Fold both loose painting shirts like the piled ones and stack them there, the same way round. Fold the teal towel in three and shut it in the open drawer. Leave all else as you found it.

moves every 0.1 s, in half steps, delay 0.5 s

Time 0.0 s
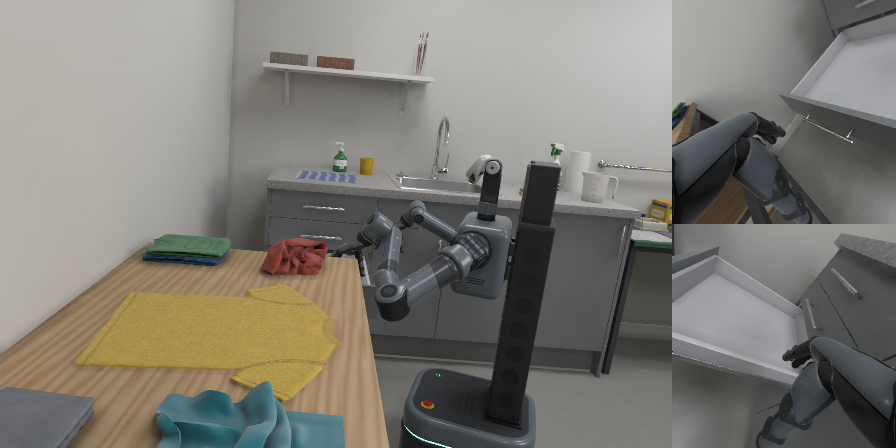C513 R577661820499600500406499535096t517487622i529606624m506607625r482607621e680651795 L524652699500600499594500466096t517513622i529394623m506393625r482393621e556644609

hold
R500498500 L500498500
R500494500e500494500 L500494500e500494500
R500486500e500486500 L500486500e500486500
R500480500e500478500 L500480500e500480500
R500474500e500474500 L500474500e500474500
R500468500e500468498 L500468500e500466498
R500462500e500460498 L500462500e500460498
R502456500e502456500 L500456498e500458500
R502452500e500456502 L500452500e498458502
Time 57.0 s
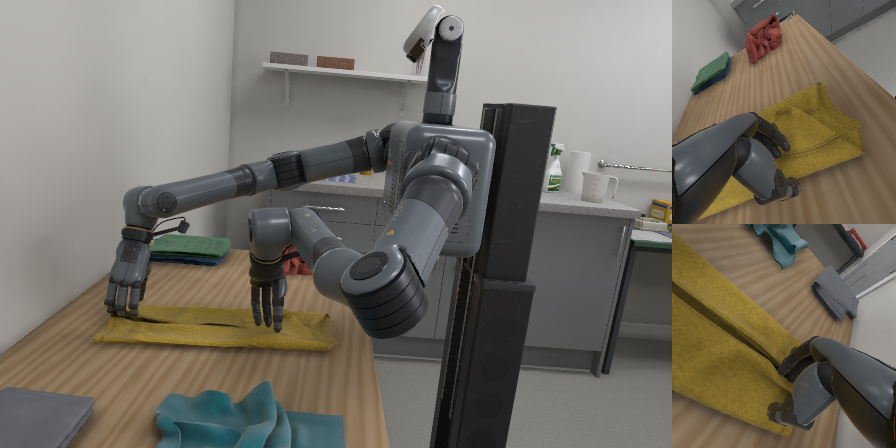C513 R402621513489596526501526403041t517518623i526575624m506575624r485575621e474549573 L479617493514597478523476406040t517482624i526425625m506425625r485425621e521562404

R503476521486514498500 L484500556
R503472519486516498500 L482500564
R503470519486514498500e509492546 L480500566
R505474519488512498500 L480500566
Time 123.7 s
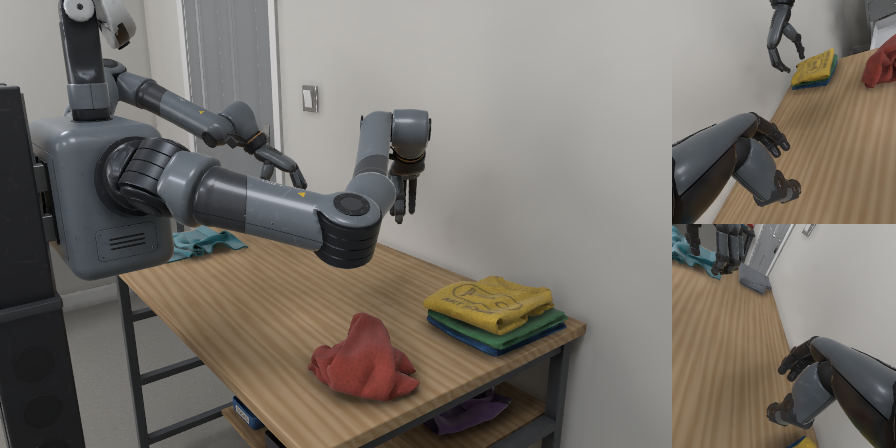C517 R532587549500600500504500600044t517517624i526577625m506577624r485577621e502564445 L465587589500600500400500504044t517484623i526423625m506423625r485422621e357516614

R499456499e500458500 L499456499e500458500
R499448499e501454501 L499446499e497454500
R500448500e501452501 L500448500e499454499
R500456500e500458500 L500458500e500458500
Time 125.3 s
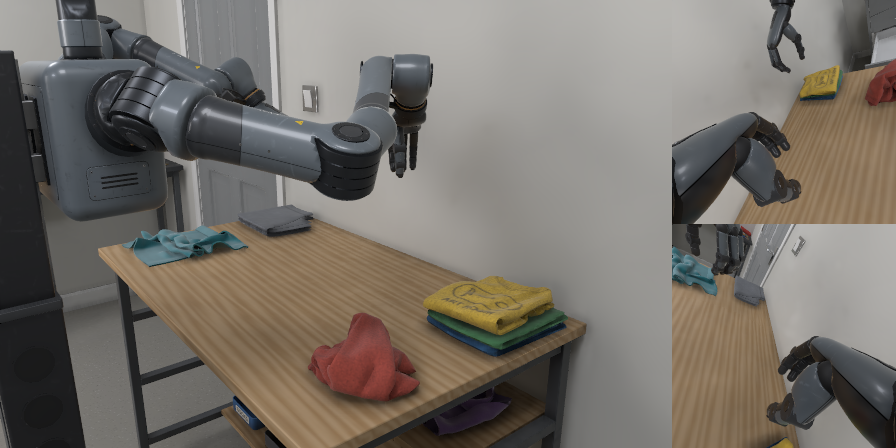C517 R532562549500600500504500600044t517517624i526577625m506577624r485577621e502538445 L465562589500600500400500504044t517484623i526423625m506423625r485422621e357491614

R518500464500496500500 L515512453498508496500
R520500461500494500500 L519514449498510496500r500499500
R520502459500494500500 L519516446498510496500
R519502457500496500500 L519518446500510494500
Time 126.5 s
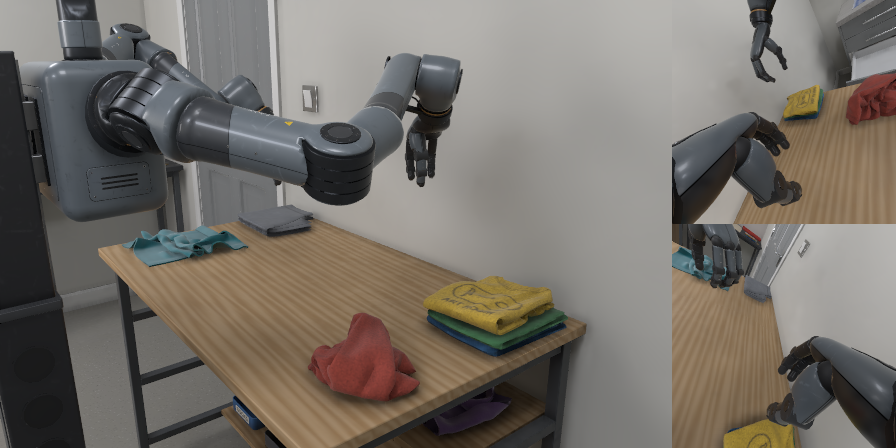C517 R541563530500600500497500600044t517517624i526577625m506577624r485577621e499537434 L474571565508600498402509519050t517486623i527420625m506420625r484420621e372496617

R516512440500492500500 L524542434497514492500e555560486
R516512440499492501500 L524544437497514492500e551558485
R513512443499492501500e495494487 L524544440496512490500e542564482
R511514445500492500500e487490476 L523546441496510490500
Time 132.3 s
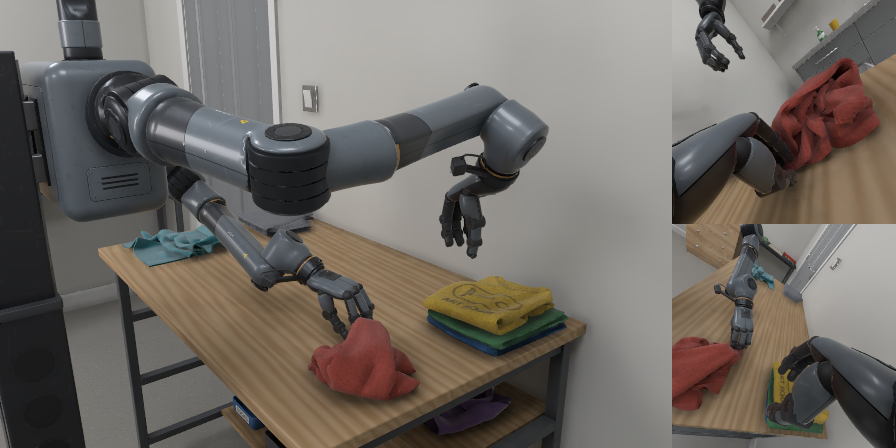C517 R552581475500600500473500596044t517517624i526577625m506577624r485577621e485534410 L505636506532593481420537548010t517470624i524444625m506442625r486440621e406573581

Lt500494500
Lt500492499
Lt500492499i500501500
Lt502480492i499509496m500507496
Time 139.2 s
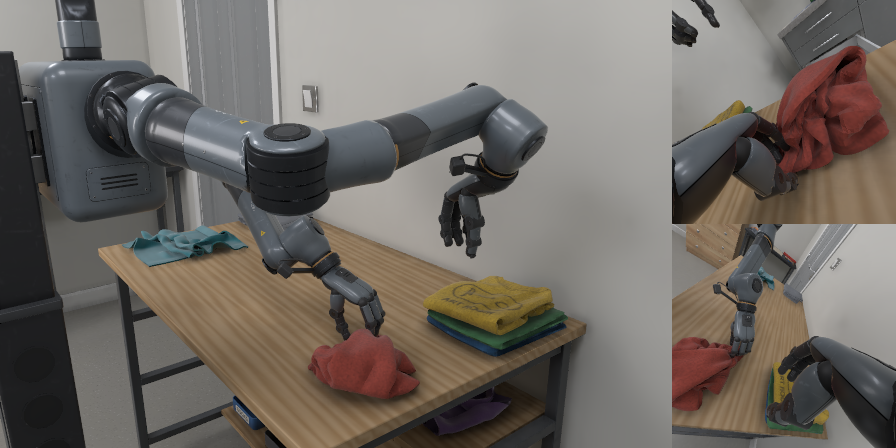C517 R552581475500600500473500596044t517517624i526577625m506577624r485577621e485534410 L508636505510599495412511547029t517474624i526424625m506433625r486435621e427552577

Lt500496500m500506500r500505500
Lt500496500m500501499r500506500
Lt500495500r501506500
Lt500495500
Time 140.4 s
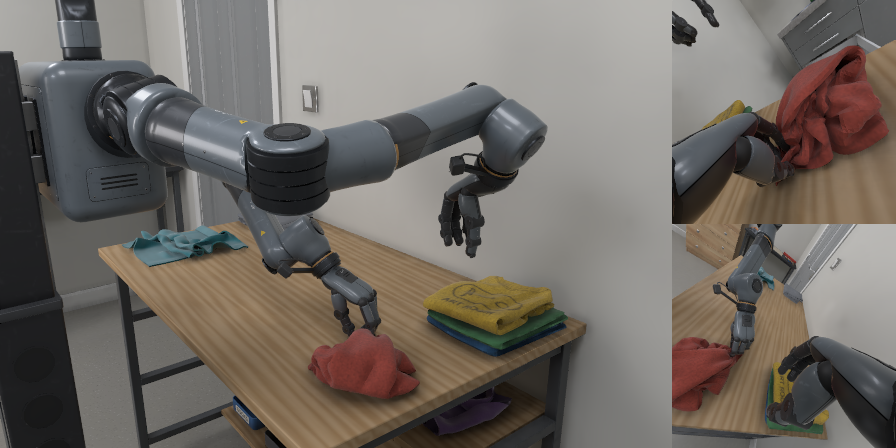C517 R552581475500600500473500596044t517517624i526577625m506577624r485577621e486534410 L508636505509599495412510547010t517459624i526424624m506441625r487453621e427552577

hold
hold
hold
hold
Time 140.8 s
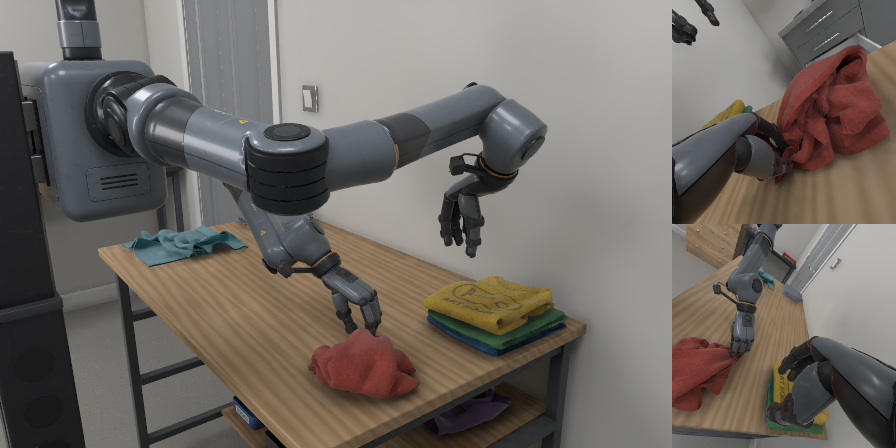C517 R552581475500600500473500596044t517517624i526577625m506577624r485577621e486534410 L508636505509599495412510547001t518452622i526428624m506440625r486442621e427552577

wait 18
L497500503
L497486503
L499474501r500501500
L501464501
L501460501
R499500499 L501458501e510460510
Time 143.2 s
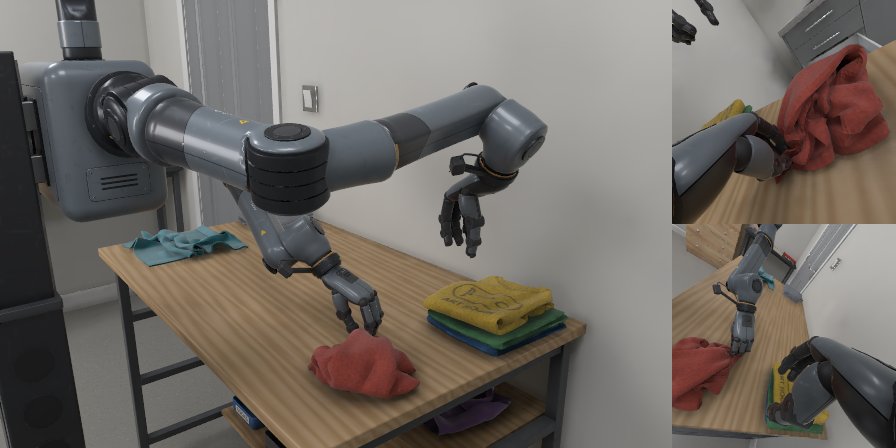C517 R552581475500600500473500596044t517517624i526577625m506577624r485577621e486534410 L508637505509600495412510546000t518449621i525432623m506439625r486440621e427551577

L500454503e507462513
L499454504498500496500e500470520
L496452507497500494500e495476526
L495450511497500494500e492474528
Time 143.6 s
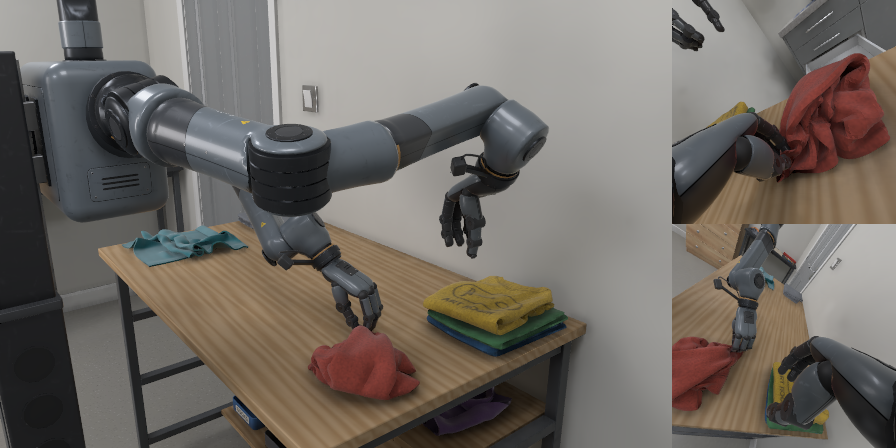C517 R552581475500600500473500596044t517517624i526577625m506577624r485577621e486534410 L508632505508600496412509546000t518449621i525433623m506439626r486440621e428547579

L492450514497498494500e489476529
L490450516e485478530
R500500500 L489450520498500496500e482476533
L485452524497500494500e480476536
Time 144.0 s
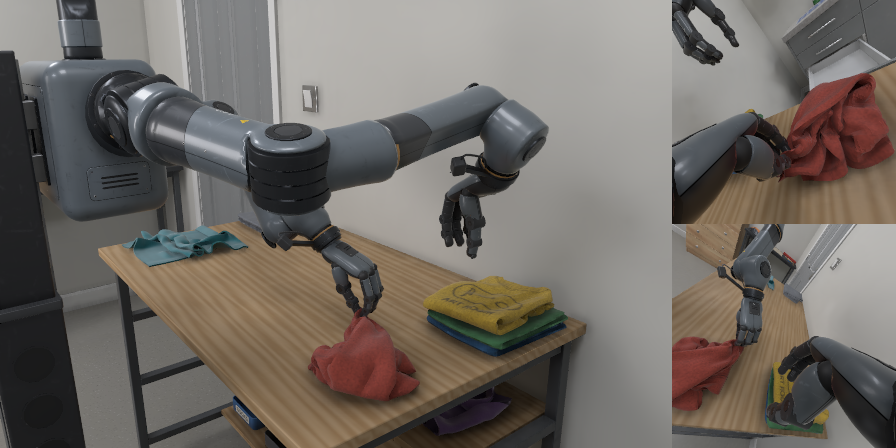C517 R552581475500600500473500596044t517517624i526577625m506577624r485577621e485534410 L508622506509599495412510546000t518449621i525433623m506439626r486441621e429540583

L484454526496498496500e477476536
L482454527496498496500e475476535
L481456529497500494500e475472535
L479460530498500496500e474474533
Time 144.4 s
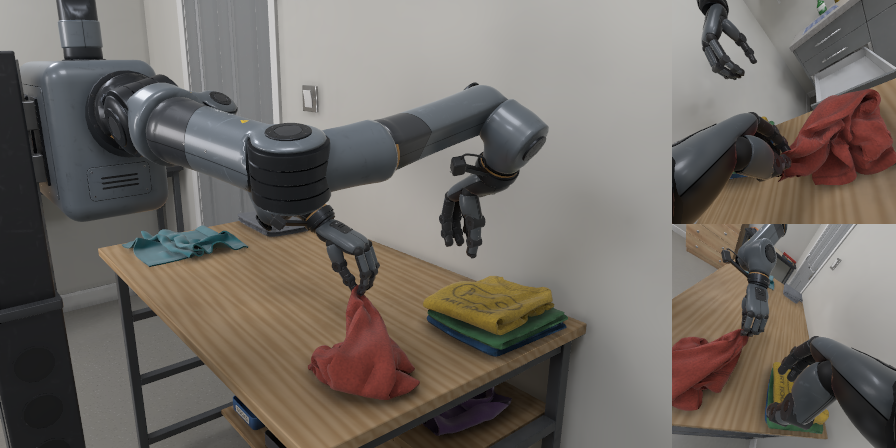C517 R552581475500600500473500596044t517517624i526577625m506577624r485577621e485534410 L507612508513599494412515545000t518449621i525434623m506439626r486441621e427535589

L481462532498500496500
L482464530498500496500
L481468529497498497500
L482472527497498497500
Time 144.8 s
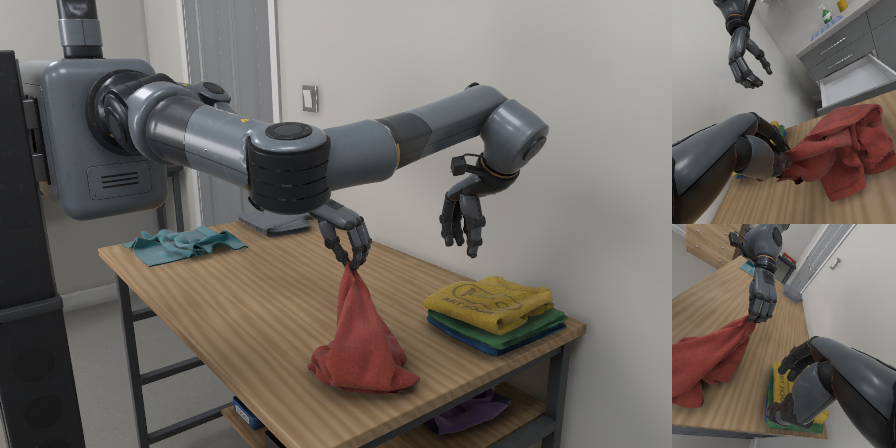C517 R552581475500600500473500596044t517517624i526577625m506577624r485577621e485534410 L503600514517598491412519544000t518449621i525433623m506439626r486441621e421530597

L484476526
L485480522500500497500
L490486513
hold
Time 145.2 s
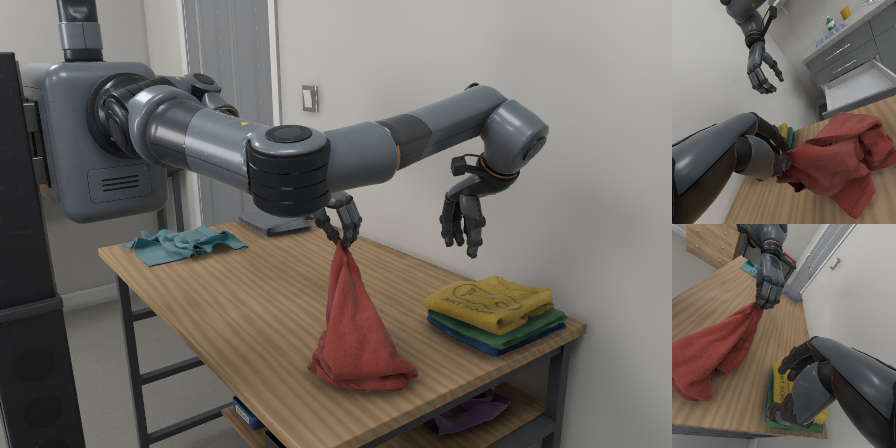C517 R552581475500600500473500596044t517517624i526577625m506577624r485577621e486535410 L499592520521597490413523544000t518449621i525433623m506439626r486441621e415525604

hold
hold
hold
L500500500
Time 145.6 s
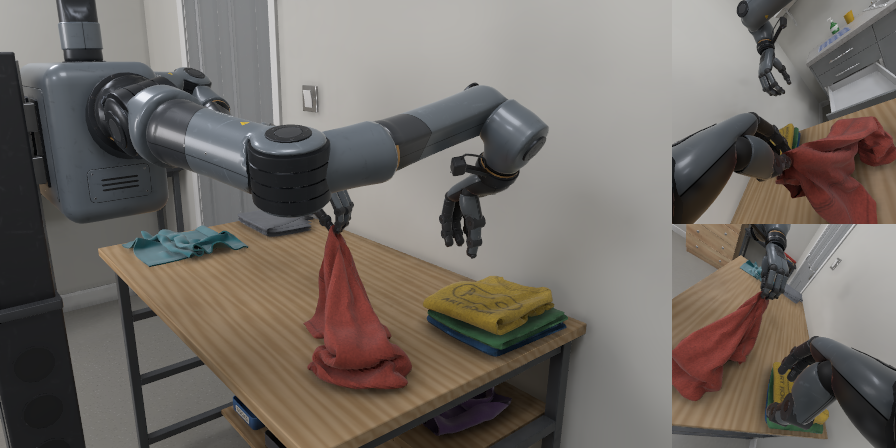C517 R552581475500600500473500596044t517517624i526577625m506577624r485577621e486535410 L495586526523597489413526542000t518449621i525433623m506439626r486441621e408522609

hold
hold
R496502502503500500500 L496490510499500499500
R492504503504498501500 L493478519497498497500
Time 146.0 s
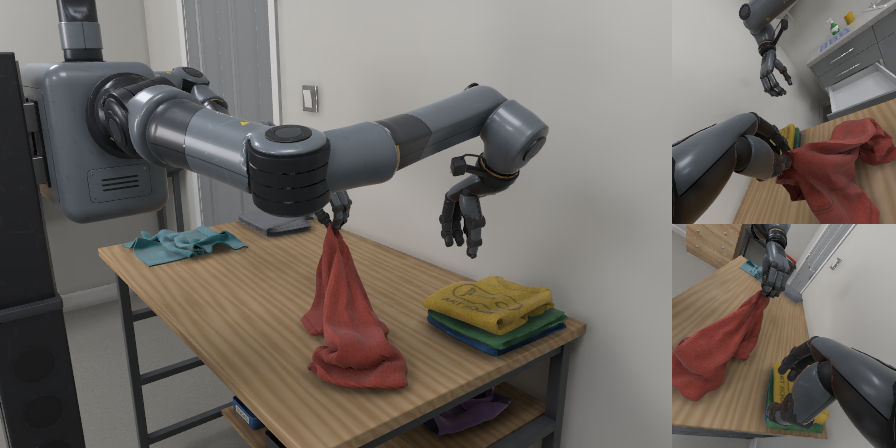C517 R552581475500600500473500596044t517517624i526577625m506577624r485577621e486535410 L495586526523597489413526542000t518449621i525433623m506439626r486441621e408522610

R489504506506498503500 L489470526498496496500
R487504507507498501500 L488468527498496496500
R485506507509498503500 L488466530497496494500
R485508507510498504500 L488464533497496494500e462480516
R486508506510498504500 L487460537497496494500e457472519
R483508506509498503500 L484458537498496493500e455476515
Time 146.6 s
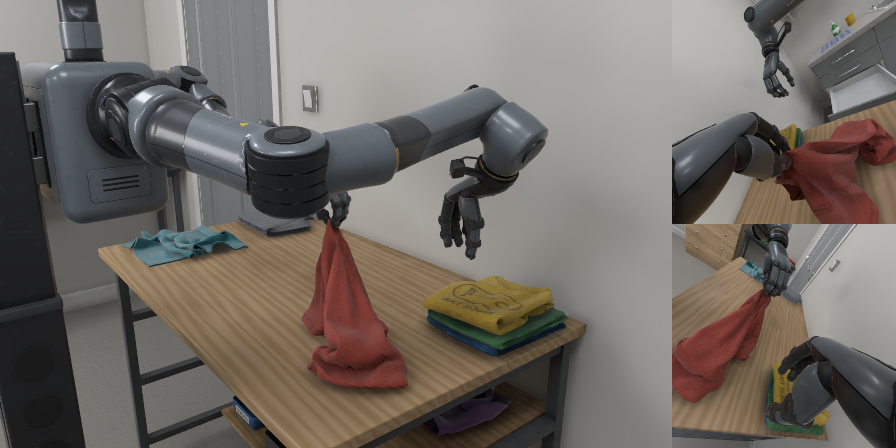C517 R551581475499600502472498596044t517517624i526577625m506577624r485577621e485535409 L494583528524596488413527542000t518449621i525433623m506439626r486441621e405521611

R482510507511498503500 L482458539498494493500e451476517
R482510507511498503500 L481456540497494494500e447476515
R483508509511498503500 L481452540496494493500e441478513
R480510509511498505500 L480454541496494493500
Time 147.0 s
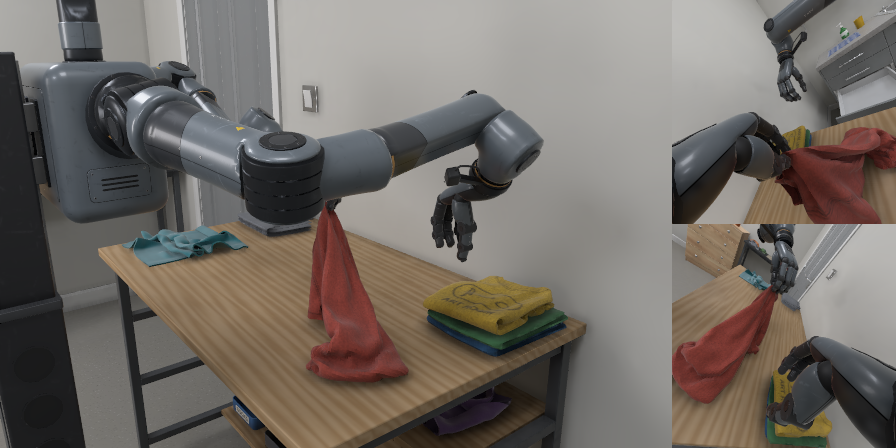C517 R548583477497600508471492595044t517517624i526577625m506577624r485577621e484537408 L492576534529595487413531538000t518449621i525433623m506439626r486441621e398517615

R480508509511498505500 L481452543497494492500
R482510507510498504500 L480452541497496492500
R483510509511496503500 L478456540497496492500
R483510509511496503500 L478456540497494492500
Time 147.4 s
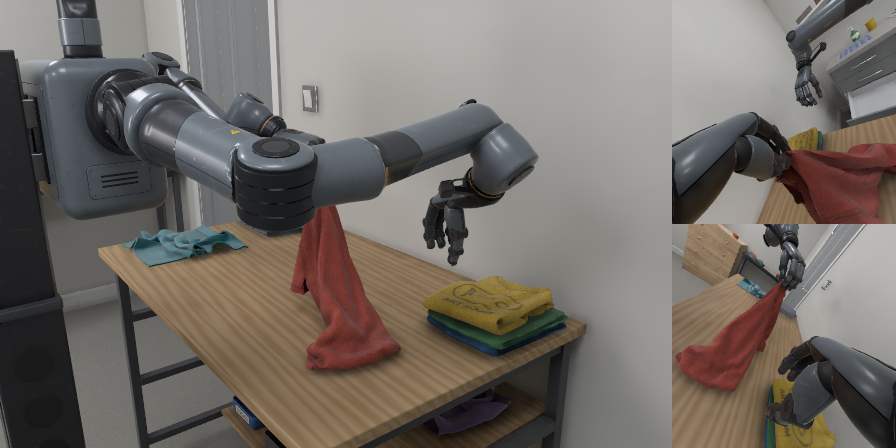C517 R545584479495599516470483594044t517517624i526577625m506577624r485577621e481538407 L488566543534593487413536534000t518449621i525433623m506439626r486441621e387512618

R483510509510498504500 L480458539497494492500
R482510507510498504500 L481460537498494490500
R485508507510498504500 L481462534498496490500
R486508506510498504500e494506500 L480464533497496492500
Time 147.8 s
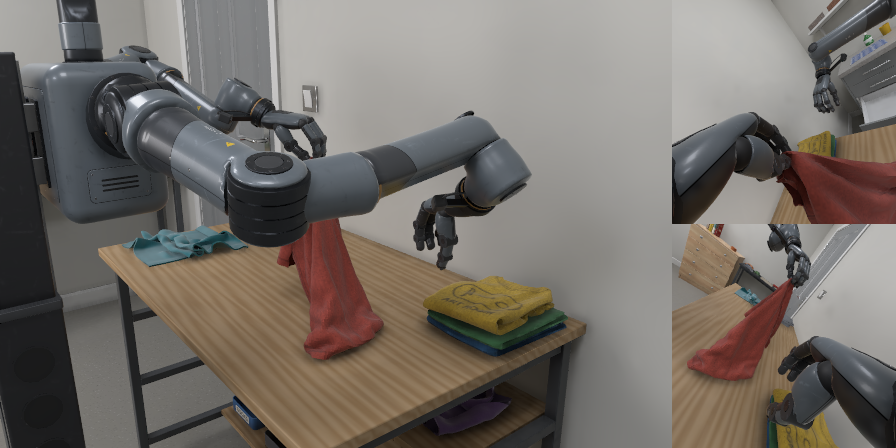C517 R540587481492597524469475592044t517517624i526577625m506577624r485577621e479542405 L484556552540590486415543530000t518448621i525433623m506439626r486441621e373508620

R486508506509498503500e493506499 L482466530497496492500
R487508505507498501500 L485470527497496492500
R489506506507498501500 L486474526497496494500
R490504504506500503500 L488478521497498494500
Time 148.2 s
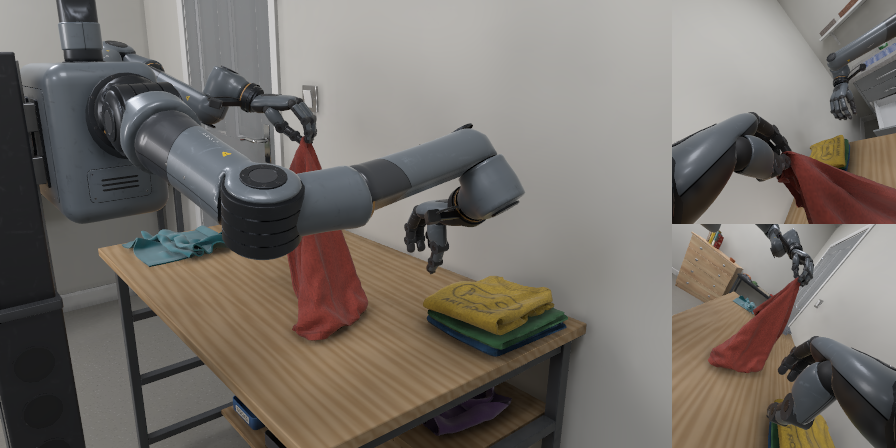C517 R537588483489595530468468589044t517517624i526577625m506577624r485577621e477546405 L480548559546588486416548526000t518448621i525433623m506439626r486441621e360505618

R494502503503500503500 L492486512
hold
hold
hold
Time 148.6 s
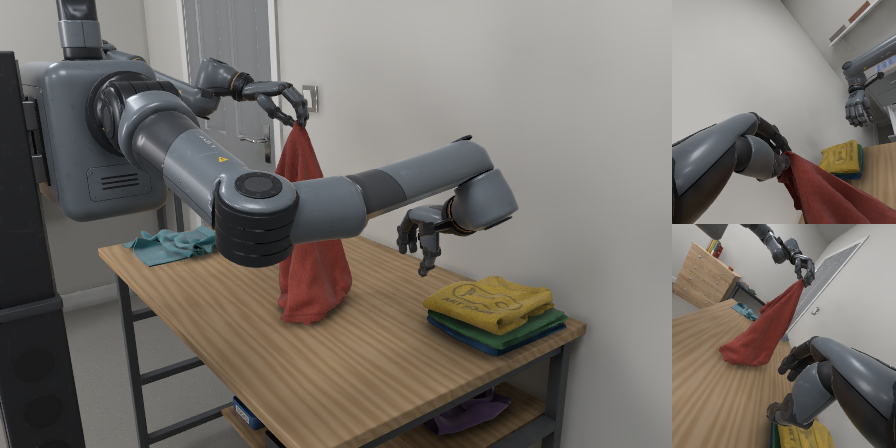C517 R534590484487592536468461586044t517517624i526577625m506577624r485577621e476548405 L476540566553584486419554522000t518448621i525433623m506439626r486441621e350503616

hold
L500500500
L500498500
R500492500e500492500 L500492500e500490500
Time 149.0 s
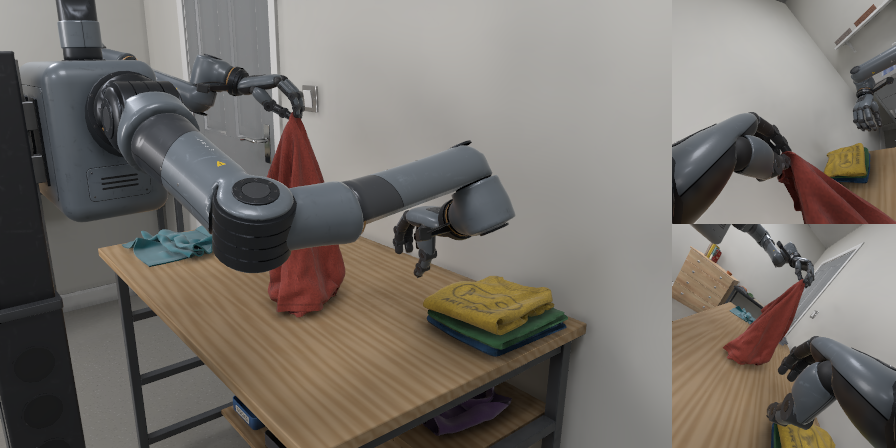C517 R532591485485591539468458585044t517517624i526577625m506577624r485577621e475549405 L473536570556582486421557520000t518448621i525433623m506439626r486441621e345502614

R500480500e500478500 L500480500e500478500
R499468499e500466500 L500468500e500466500
R499458499e499460499 L497458500e499458499
R499448499e499456499 L497448500e497452497
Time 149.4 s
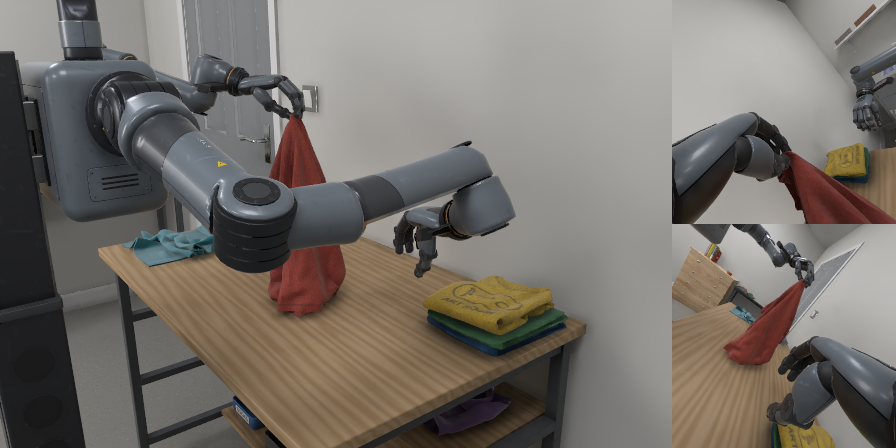C517 R532591485485591539468458585044t517517624i526577625m506577624r485577621e475549405 L474536570555582486421557520000t518448621i525433623m506439626r486441621e345503615

R500448500e500454500 L500446500e499452499
R500454500e500456500 L500452500e500454500
R500456500e500456500 L500454500e500456500
R500456500e500456500 L500456500e500456500
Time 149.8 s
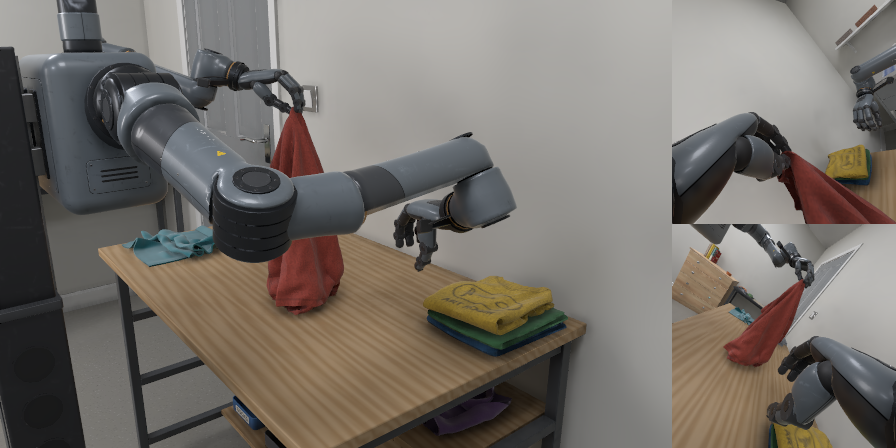C517 R532587485485591539468458585044t517517624i526577625m506577624r485577621e475545405 L474532570555582486421557520000t518448621i525433623m506439626r486441621e346498615

R500458500e500456500 L500458500e500456500
R500458500e500458500 L500458500e500458500
R500458500e500460500 L499458499e500460500
R500458500e500458500 L499458499e500460500
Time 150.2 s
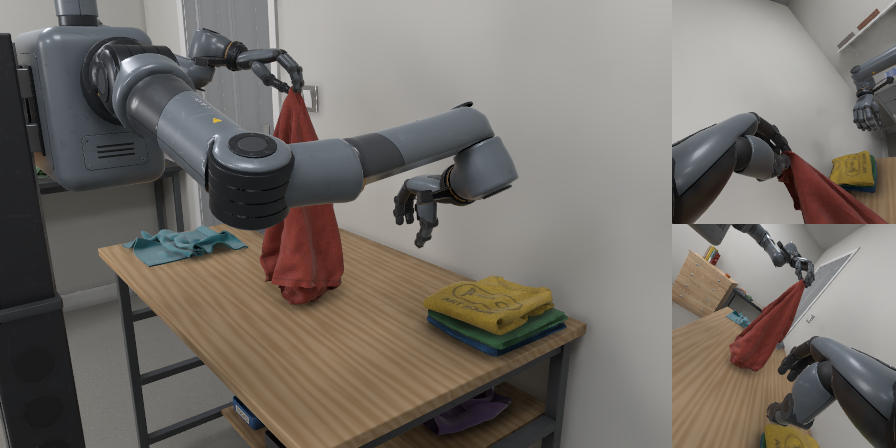C517 R532576485485591539468458585044t517517624i526577625m506577624r485577621e475535405 L474521570555582486421557520000t518448621i525433623m506439626r486441621e345488614

R500458500e500458500 L500458500e500458500
R500462500e500460500 L500460500e500460500
R500460500e500460500 L500460500e500460500
R500460500e500460500 L500460500e500460500
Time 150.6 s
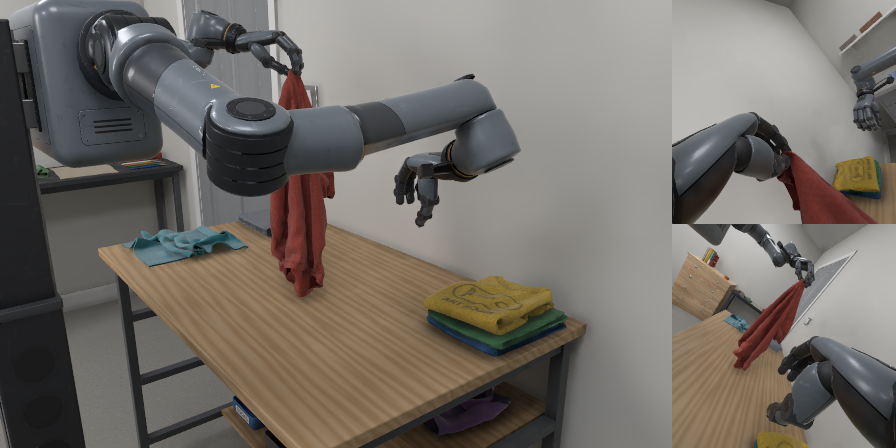C517 R532566485485591539468458585044t517517624i526577625m506577624r485577621e475526405 L474511570555582486421557520000t518448621i525433623m506439626r486441621e345478614

R499462499e500462500 L500462500e500462500
R499470499e499466501 L500468500e501468501
R499478501e499470501 L500478500e500474503
L499490501
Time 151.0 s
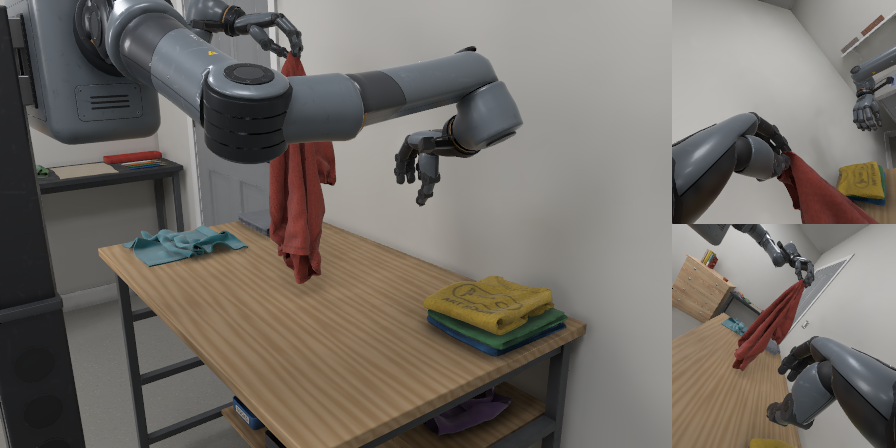C517 R532557485485591539468458585044t517517624i526577625m506577624r485577621e475517405 L474502570556582486421557520000t518448621i525433623m506439626r486441621e345469614

R500498500
hold
hold
hold
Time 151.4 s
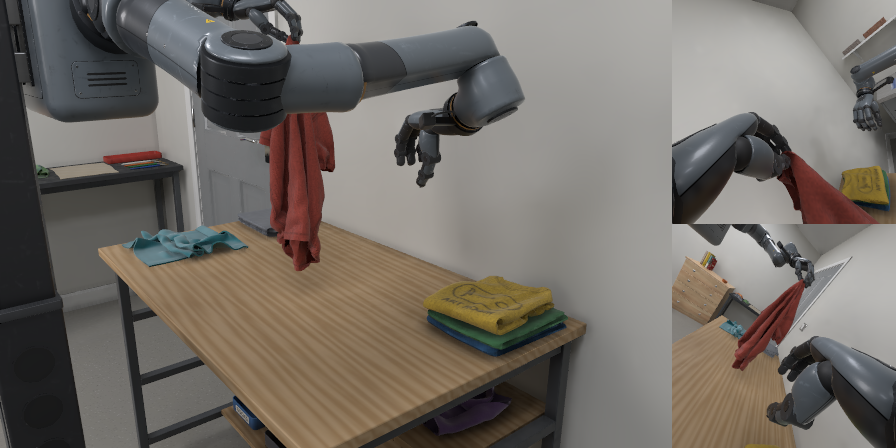C517 R532549485485591539468458585044t517517624i526577625m506577624r485577621e475508405 L474494570555582486421557520000t518448621i525433623m506439626r486441621e345461614

hold
hold
hold
hold
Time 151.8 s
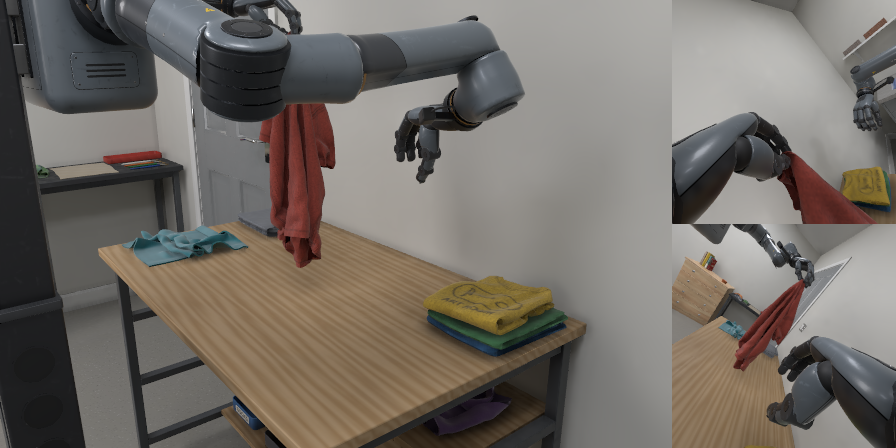C517 R532549485485591539468458585044t517517624i526577625m506577624r485577621e475506405 L474493570555582486421557520000t518448621i525433623m506439626r486441621e345460614

hold
hold
hold
hold
L508498497502498507500
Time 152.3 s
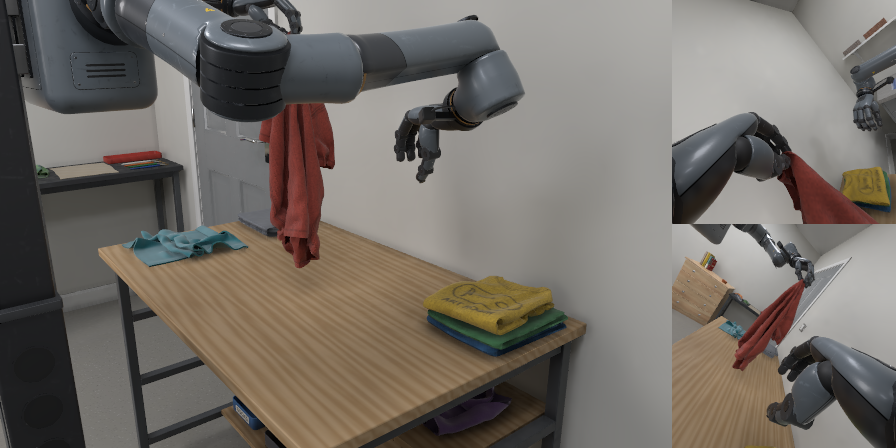C517 R532548485485591539468458585044t517517624i526577625m506577624r485577621e475506405 L474493570555582486421557520000t518448621i525433623m506439626r486441621e345460614

L518500495503496514500
L522502494506498517500e540458499
L522502494505498518500e540454496
L522500494506496520500
L521502492506496522500
L521502492506496522500
L521500492506496525500
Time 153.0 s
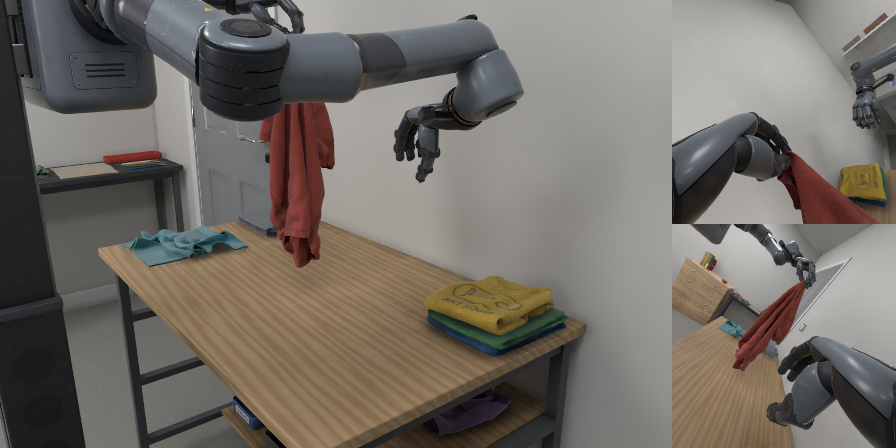C517 R532548485485591539468458585044t517517624i526577625m506577624r485577621e475506405 L475493570551585487418553520000t518448621i525433623m506439626r486441621e349456615

L521500492508496527500
L522502491508494527500
L520504491506494528500
L515502493506494528500
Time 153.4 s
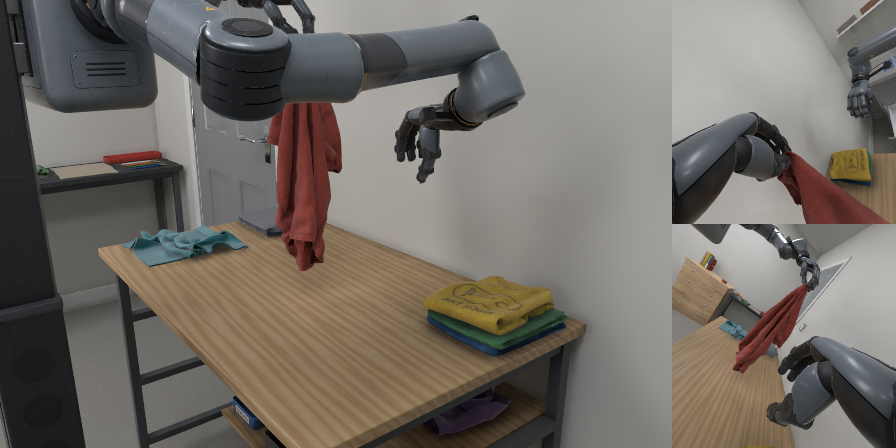C517 R532548485485591539468458585044t517517624i526577625m506577624r485577621e475506405 L480494568540591490411541520000t518448621i525433623m506439626r486441621e358446614

L508500497505492527500e545470474
L504502498502486524500
L500502497499478518500
L497502497496472513500
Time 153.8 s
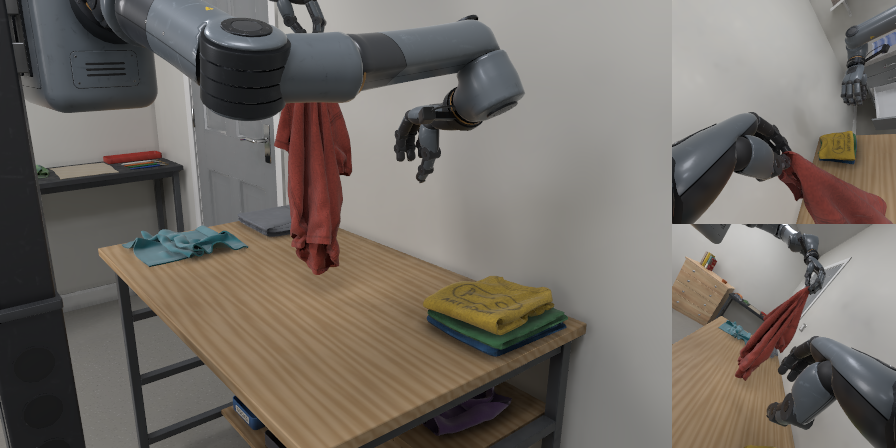C517 R532548485485591539468458585044t517517624i526577625m506577624r485577621e475506405 L484495567520598496404520518000t517448621i525434623m506439626r486441621e370437610

L496504499496468510500
L494504497497468511500
L493504496497468511500
L491504495495468511500e512482481
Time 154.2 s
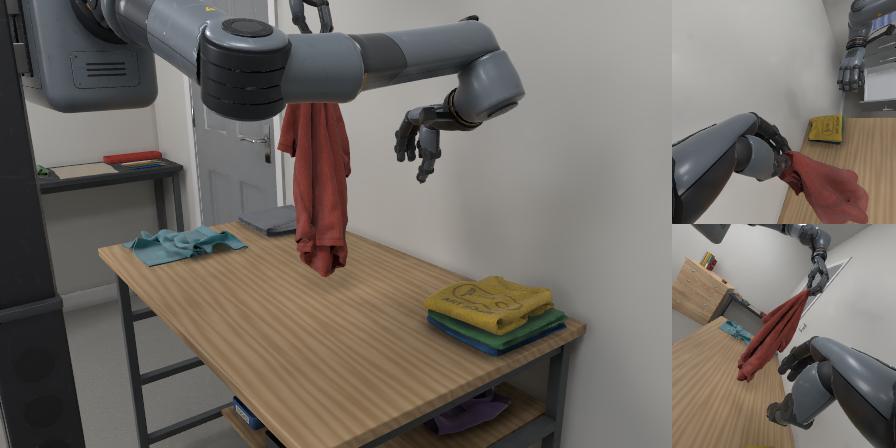C517 R532548485485591539468458585044t517517624i526577625m506577624r485577621e475506405 L486496566500600499401500511000t517448621i525434623m506439626r486441621e380431605

L488506492495470511500
L487504490496470510500
L484504490497470511500m500518492
L483504492496470513500
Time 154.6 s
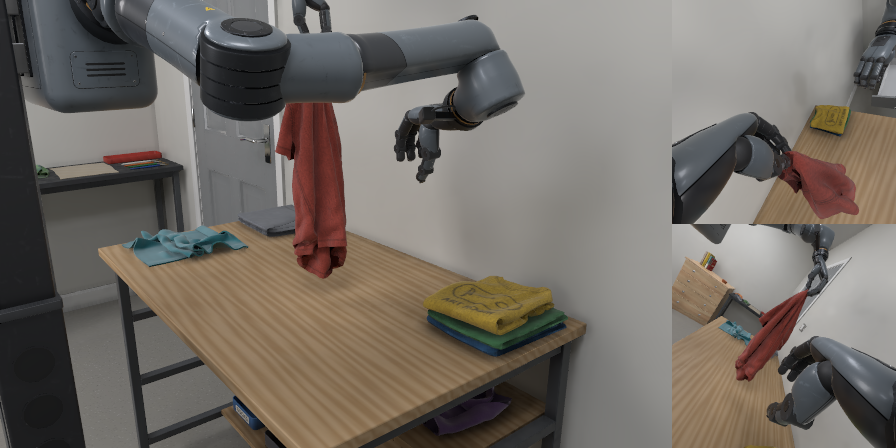C517 R532548485485591539468458585044t517517624i526577625m506577624r485577621e475506405 L485497565491599495401490489000t517448621i525434623m506439626r486441621e384428602

L483504489495470511500
L481504488496472510500
L480502486496472510500
L477502486496474510500e504486484
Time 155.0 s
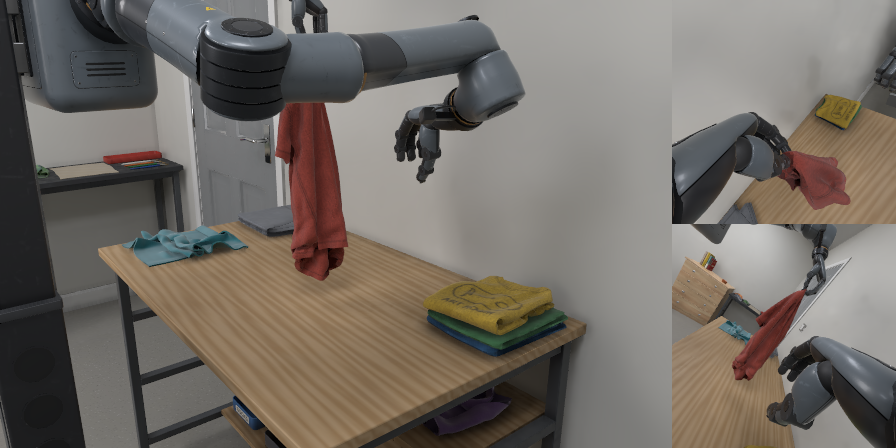C517 R532548485485591539468458585044t517517624i526577625m506577624r485577621e475506405 L483498564485598488406483469000t517448621i525434623m506439626r486441621e386425599

L477504486496476510500e502486483
L477504486496476510500
L477504486497476509500
L478502485497478509500
